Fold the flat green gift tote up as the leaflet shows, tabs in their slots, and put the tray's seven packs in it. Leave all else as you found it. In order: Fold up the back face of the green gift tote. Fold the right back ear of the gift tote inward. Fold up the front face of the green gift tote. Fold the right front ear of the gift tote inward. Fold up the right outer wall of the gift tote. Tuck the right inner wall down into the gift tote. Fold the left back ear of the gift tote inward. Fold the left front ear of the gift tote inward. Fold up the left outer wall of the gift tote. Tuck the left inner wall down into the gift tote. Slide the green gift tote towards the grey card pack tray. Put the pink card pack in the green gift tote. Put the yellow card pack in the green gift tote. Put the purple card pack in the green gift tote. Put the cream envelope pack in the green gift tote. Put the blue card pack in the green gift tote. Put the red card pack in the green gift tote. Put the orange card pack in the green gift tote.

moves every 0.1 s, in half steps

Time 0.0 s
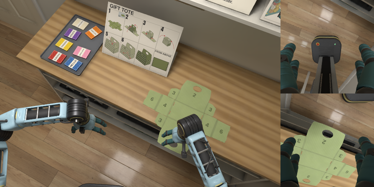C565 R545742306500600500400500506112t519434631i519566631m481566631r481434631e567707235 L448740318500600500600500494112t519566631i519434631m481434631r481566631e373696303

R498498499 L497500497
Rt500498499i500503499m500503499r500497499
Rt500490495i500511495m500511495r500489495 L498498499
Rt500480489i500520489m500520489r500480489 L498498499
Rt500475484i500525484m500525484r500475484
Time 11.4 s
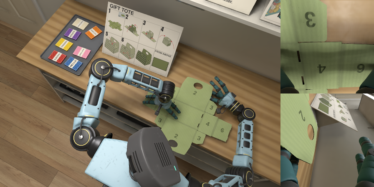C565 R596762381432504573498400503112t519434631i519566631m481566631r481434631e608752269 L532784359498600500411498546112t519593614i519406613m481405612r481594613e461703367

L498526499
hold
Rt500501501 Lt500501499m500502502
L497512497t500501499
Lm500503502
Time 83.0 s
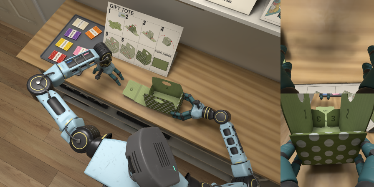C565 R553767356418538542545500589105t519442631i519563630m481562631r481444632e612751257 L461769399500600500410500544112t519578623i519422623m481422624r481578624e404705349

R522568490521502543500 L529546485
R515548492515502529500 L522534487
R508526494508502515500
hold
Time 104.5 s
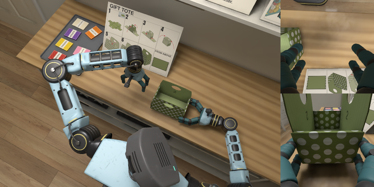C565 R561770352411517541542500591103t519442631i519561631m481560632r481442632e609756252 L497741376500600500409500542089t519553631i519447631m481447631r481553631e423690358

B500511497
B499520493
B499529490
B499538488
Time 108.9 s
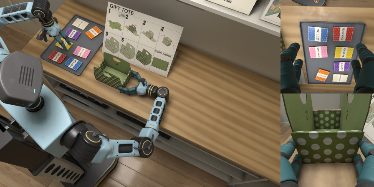C565 R485776395412517544545500590103t519442631i519561631m481560632r481442632e504757301 L398738433499600499410500543104t519561633i519441634m481441634r481559634e324703425

L564608551501494498500t500500498i500498497m500498497r500502497e543490527
L564610551501494498500i500497497
L566608549503494497500t500503497i500494496m500493496r500506496
L566610549503492497500t500500499m500497498
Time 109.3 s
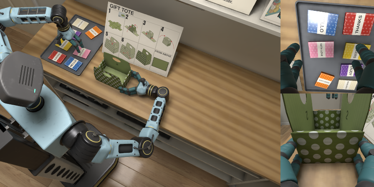C565 R485776395412517544545500590103t519442631i519561631m481560632r481442632e504757301 L409757442499600498408500539103t519560631i519441631m481440632r481559632e332701430

L554590542t500493501i500510502m500510502r500490502
L531556525t500498500i500501500m500502500r500499500
Lt500493501i500511502m500511502r500489502
Lt500502499i500496498m500497498r500503498
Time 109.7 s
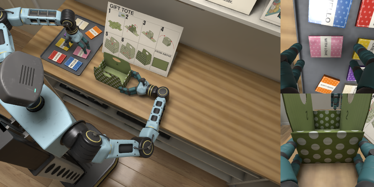C565 R485776395412517544545500590103t519442631i519561631m481560632r481442632e504757301 L414766446500600499407500537091t519555632i519447633m481447633r481553633e340701433

Li500496499r500503499
hold
L503504500m500497499
L503528503
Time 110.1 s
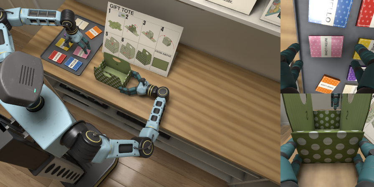C565 R485776395412517544545500590103t519442631i519561631m481560632r481442632e504757301 L414767446500600500407500537099t519558631i519442631m481442631r481557632e339702433

L505556504502498501500
L503574503
L502574501t500495500i500505500m500506500r500496500e515512508
L501550498i500509500
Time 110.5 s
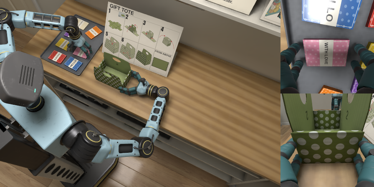C565 R485776396412517544545500590103t519442631i519561631m481560632r481442632e504757301 L415779447499600500407499537095t519556631i519444631m481444631r481556632e342704435

L503524497t500495500i500504500
L503506497t500495500i500504499m500506500r500496499
Li500504500m500504500
Lr500496500
L500498497t500497501i500504501m500505501
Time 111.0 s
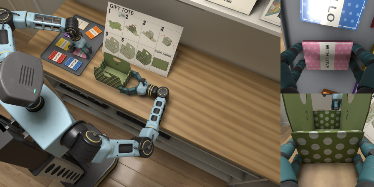C565 R485776395412517544545500590103t519442631i519561631m481560632r481442632e504757301 L415780447500600500407500537087t519552631i519448631m481449631r481552631e343704435

L498476499t500492501i500512501m500512501r500491502
L498452499t500488501i500519501m500519501r500484502
L500432497t500487500i500519500m500520500r500482501
L500428497
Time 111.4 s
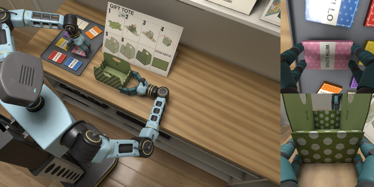C565 R485776395412517544545500590103t519442631i519561631m481560632r481442632e504757301 L415772447500600500407500537083t519550631i519450631m481451631r481550632e341703434

L500448497
L500472500r500484501
Rm500457501r500539500 Lt500489501i500516501m500518501r500485501
Li500515501m500516501r500486501
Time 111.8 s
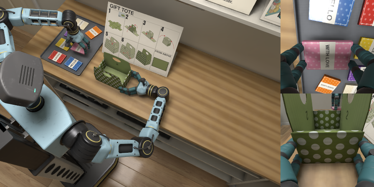C565 R485776396412517544545500590103t519442631i519561631m481560632r481442632e504757301 L415768447500600500407500537084t519550631i519450631m481450631r481550632e341701434

Lt500490501r500487501
Lt500489501r500486501
L508484478t500488501i500518501m500519500r500484501
L523456446
L542442409500506500500e533466505
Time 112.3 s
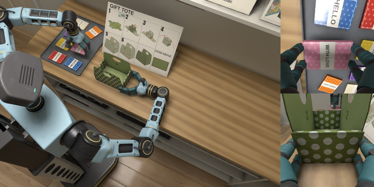C565 R485776396412517544545500590103t519442631i519561631m481560632r481442632e504757301 L418764442500600500407500537084t519550631i519450632m481450631r481550632e341701434

L557452383500514500500i500518500e552458508
L570472381500516500500
L582488394498512499500
L595494413497508500500e614466507
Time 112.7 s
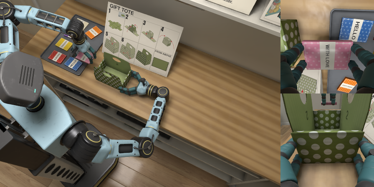C565 R485776396412517544545500590103t519442631i519561631m481560632r481442632e504757301 L430759424500600501410499544083t519550631i519450631m481451631r481550632e353694435

L607498426e629436486
L612498433e636412463
L613500437e635408443
L611498437e629428435
